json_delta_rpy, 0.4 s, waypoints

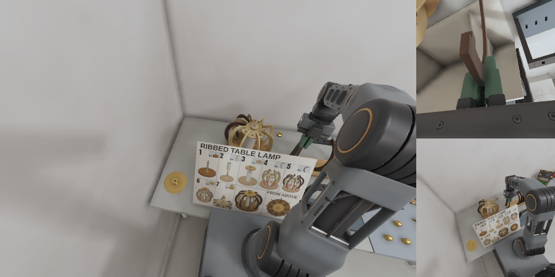R 424 -117 257, -25 7 -97, -29 -96 0, 5. Base. Camera 14 179 737, 61 10 -79, 17 -99 0

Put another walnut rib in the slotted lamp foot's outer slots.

{"arm": {"position": {"x": -23.9, "y": 145.0, "z": 9.8}, "rotation": {"roll": 0.5, "pitch": 0.2, "yaw": -17.2}, "grip": 0.00}}
